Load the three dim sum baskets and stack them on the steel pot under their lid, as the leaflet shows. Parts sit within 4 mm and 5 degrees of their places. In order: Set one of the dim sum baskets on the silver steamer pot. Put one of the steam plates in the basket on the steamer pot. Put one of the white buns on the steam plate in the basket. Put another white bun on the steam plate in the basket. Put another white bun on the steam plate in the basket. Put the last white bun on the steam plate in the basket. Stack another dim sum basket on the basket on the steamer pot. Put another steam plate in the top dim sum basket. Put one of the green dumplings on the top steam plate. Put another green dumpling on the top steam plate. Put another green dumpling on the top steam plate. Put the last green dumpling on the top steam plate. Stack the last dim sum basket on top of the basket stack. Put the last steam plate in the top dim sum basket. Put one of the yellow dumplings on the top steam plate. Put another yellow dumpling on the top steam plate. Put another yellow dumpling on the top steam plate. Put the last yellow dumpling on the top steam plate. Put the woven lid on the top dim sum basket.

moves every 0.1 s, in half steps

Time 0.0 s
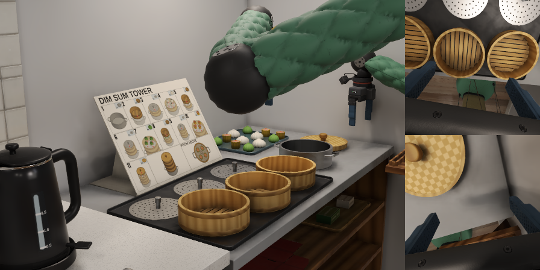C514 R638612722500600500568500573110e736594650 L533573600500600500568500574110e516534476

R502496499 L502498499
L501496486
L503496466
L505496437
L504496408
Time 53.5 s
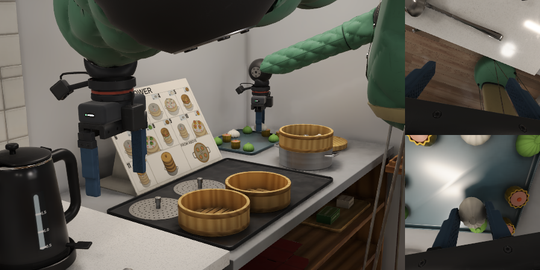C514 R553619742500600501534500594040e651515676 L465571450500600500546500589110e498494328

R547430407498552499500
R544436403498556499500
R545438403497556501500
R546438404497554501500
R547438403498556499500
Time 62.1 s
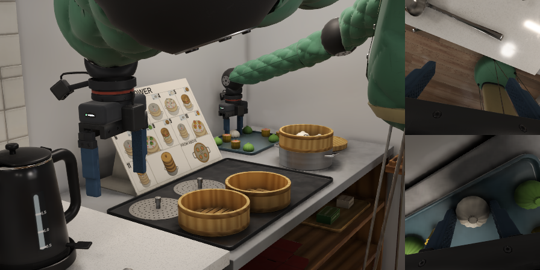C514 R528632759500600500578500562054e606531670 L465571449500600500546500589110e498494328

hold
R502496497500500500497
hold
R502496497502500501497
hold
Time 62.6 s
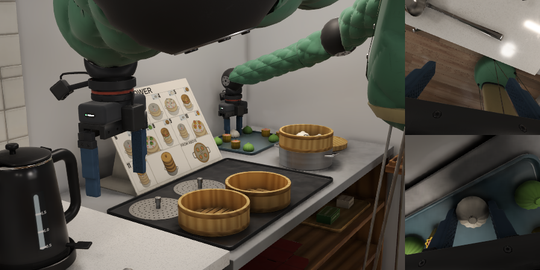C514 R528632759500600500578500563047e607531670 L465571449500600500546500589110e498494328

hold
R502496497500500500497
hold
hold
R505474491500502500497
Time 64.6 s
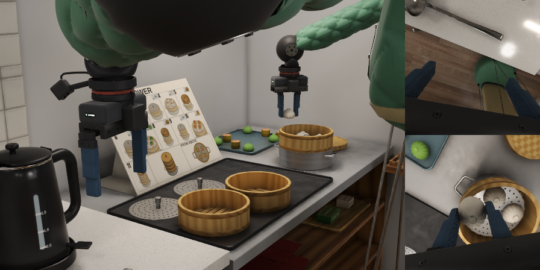C514 R570597684500600501598500519040e682488672 L465571449500600500546500589110e498495329

R561484390498520499500
R559504393498520499500
R546522418497514501500
R527532456499508502500
R512530482500504500500
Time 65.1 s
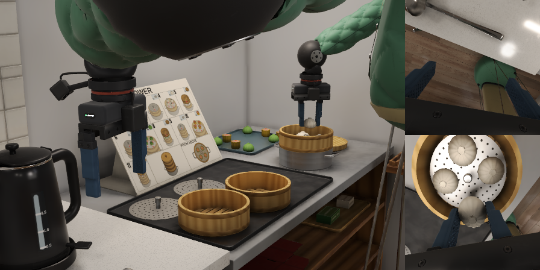C514 R582601663500600500600500506040e689479669 L465571449500600500545500589110e498495329

hold
hold
hold
R502496497
R502498497
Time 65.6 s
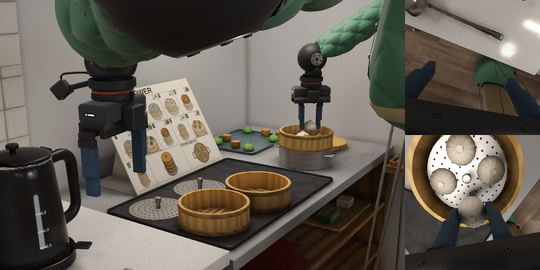C514 R582602663500600500600500506040e689480669 L465571449500600500546500589110e498495329

R502502497
R502508497
R503518499
R503528499
R501538498
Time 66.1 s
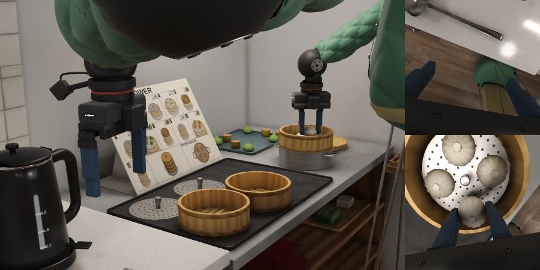C514 R582608663500600500600500506040e688482670 L465571449500600500546500589110e498495329

R501540498
R501534498
R501526498
R501518498
R502508497
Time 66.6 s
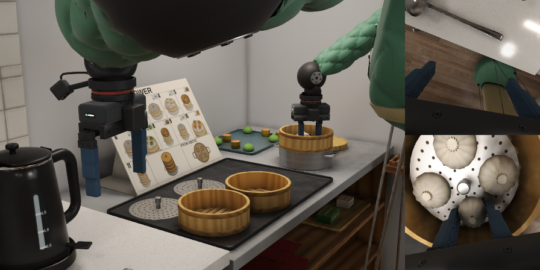C514 R582616663500600500600500506040e685488671 L465571449500600500546500589110e498495329

R502500497
R501498498500500500516
hold
R501496498
hold
hold
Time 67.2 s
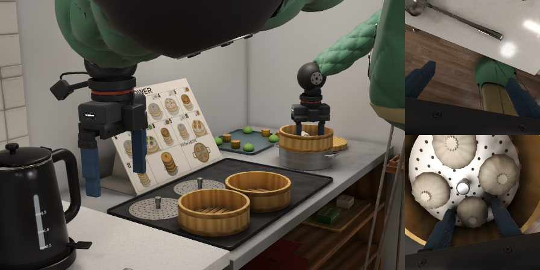C514 R582616663500600500600500506056e685488671 L465571449500600500546500589110e498495329

hold
R501474498
R500448496
R498416492500496500500
R491396479500490500500
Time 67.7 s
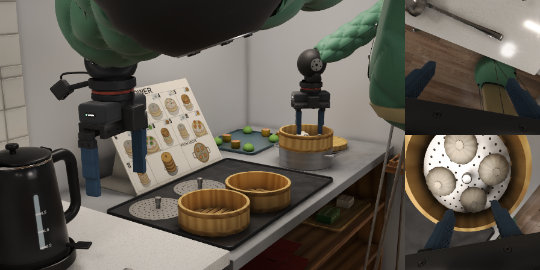C514 R581603662500600500600500508056e687482670 L465571449500600500546500589110e498495329

R476414445500478500500
R457448412500464500500
R446484395500454500500
R444506391498452499474
R443516388498452499500e427592521
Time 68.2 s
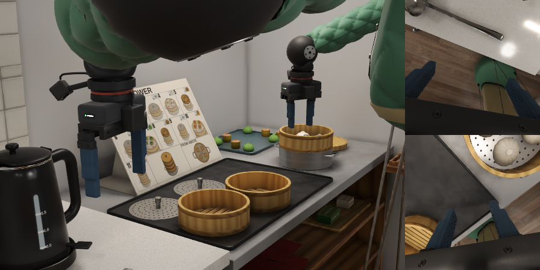C514 R570595640500600500591500540052e682490672 L465571449500600500545500589110e498495329

R446516388500452500500
R445514385502450501500
R444516382500450500500
R445516385500452500500
R444516387500452500500e388598495
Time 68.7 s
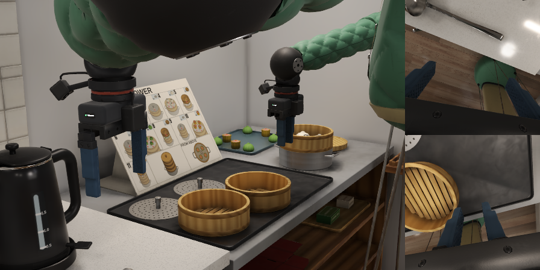C514 R553600606500600501560499580030e658517674 L465571449500600500546500589110e498495329

R443516388500452500500
R445516389500452500500
R448516388497452501500
R448518391497452501500
R455530404500458500500e388566463
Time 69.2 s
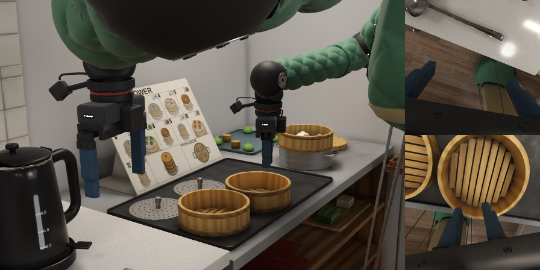C514 R537606576500600500518500598030e627541668 L465571449500600500546500589110e498495329

R461542419500464500500e404556463
R477544451500478500500e445540472
R493538480499490502500e478524481
R502522497e495510493
hold
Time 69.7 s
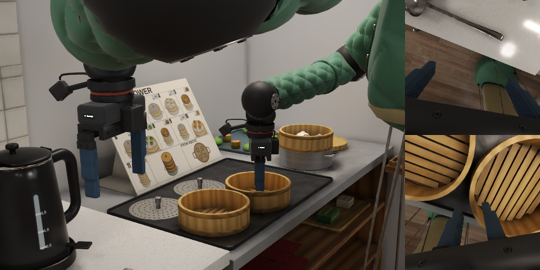C514 R533615566500600500504500600030e614550662 L465571449500600500545500589110e498495329

hold
hold
hold
hold
R503498502
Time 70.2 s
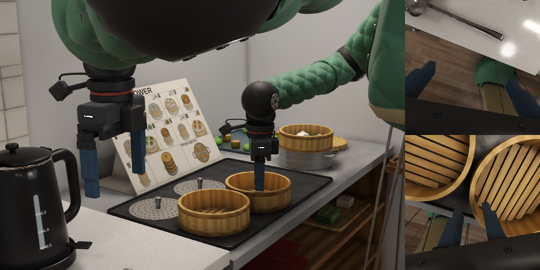C514 R532615566500600500504500600030e614550662 L465571449500600500545500589110e498495329

R504498505
hold
hold
hold
hold
R503512499
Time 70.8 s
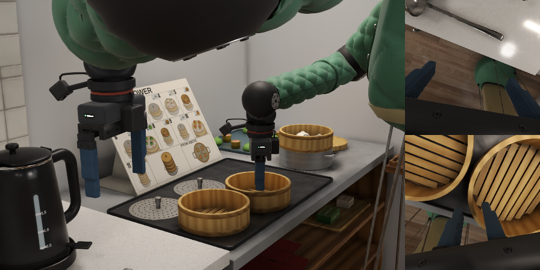C514 R533615567500600500504500600030e615550662 L465571449500600500546500589110e498495329

R503526499
R503532499
R504530500
R504526500
R504518500
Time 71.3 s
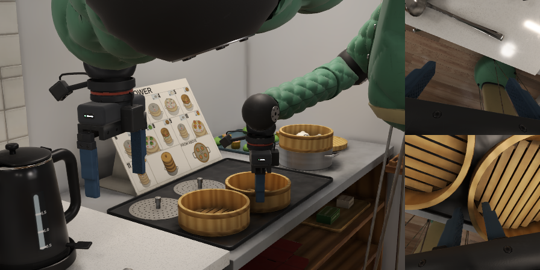C514 R533623566500600500504500600030e616553660 L465571449500600500546500589110e498495329

hold
R502500501
R502498501500500500470
hold
hold
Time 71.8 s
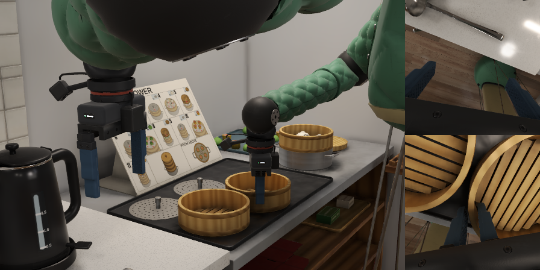C514 R533625566500600500504500600007e616554660 L465571449500600500546500589110e498495329

hold
hold
hold
R505478503
R507456508500498500500
R518432526500490500500
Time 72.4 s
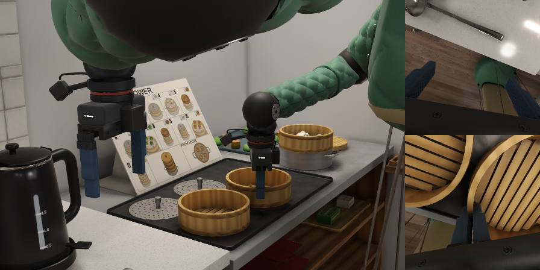C514 R533620567500600500504500600005e616552661 L465571449500600500546500589110e498495329

R531414543500482500500e525434541
R547418567500474500500e551414549
R558434585500466500500e577406547
R563450592500462500500
R566462599501460498500
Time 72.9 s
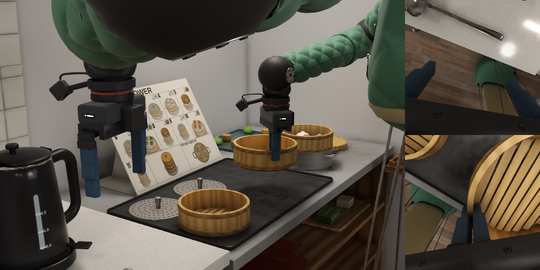C514 R545602586500600499477500597005e635529673 L465571449500600500546500589110e498495329

R569470602501460498500
R569476602502460501500
R567478601502460501500
R569476602503460499500
R567476601503460499500
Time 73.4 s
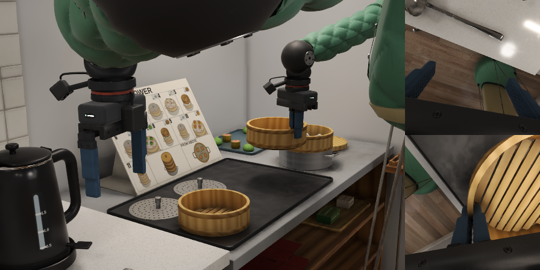C514 R564595614500600500441500581005e667502676 L465571449500600500545500589110e498495329

R566478599500460500500
R568478600500460500500
R568478600502460501500
R567476601502458501500
R566478599502458501500e565440465
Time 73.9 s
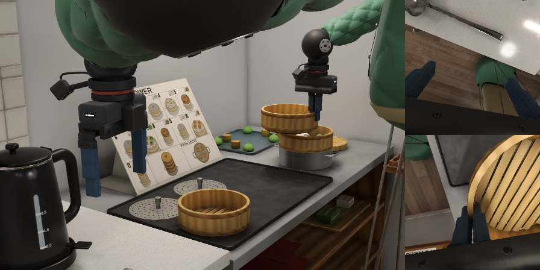C514 R582589642500600500415500553005e692478668 L465571449500600500545500589110e498495329

R569482602503458499500
R565488598502460501500
R561498591500462500500
R553508578502468501500
R535518552503480499500
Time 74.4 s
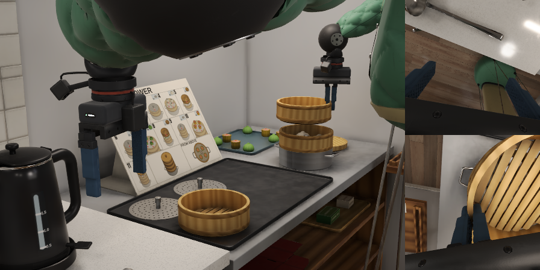C514 R599589668500600500402500519005e705465659 L465571449500600500545500589110e498495329

R517522523502490501500
R507514508500494500500
R503502499500498500500
hold
hold
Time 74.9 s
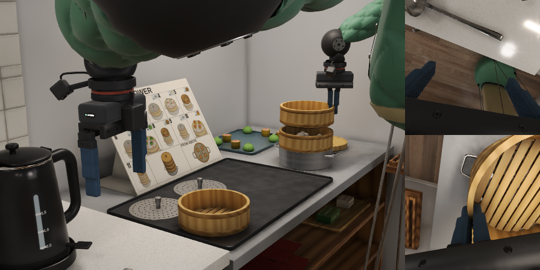C514 R601592672500600500401500514005e704465660 L465571449500600500546500589110e498495329

hold
hold
R500496496
R498496495
hold
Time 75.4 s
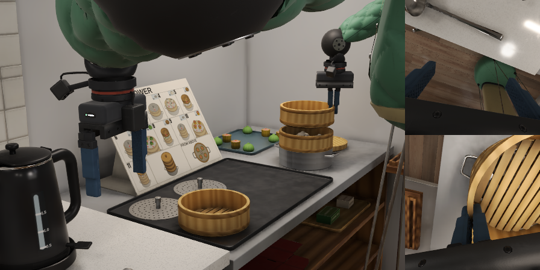C514 R601592671500600500401500514005e704465660 L465571449500600500546500589110e498495329

hold
hold
R502500497499498502500
R502502497
R502506497
R502510497
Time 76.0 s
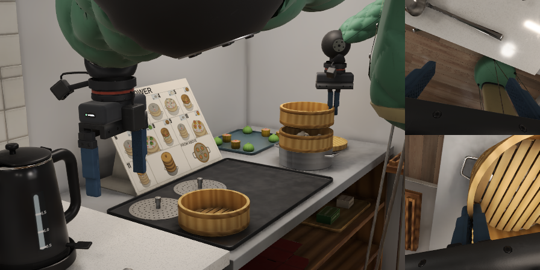C514 R601593671500600500401500513005e704465660 L465571449500600500546500589110e498495329

R499514497
R499514497
R501514498
R503512499
R501508498
